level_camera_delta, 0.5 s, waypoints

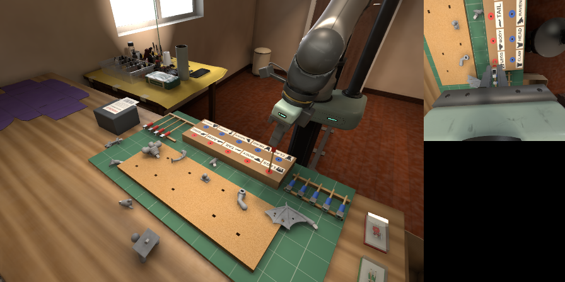R 161 336 441, -15 98 12, 62 0 79, 11. Base. Camera 491, 0 61 79, 100 0 0

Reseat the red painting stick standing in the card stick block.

R500507500500499500489 B500500500
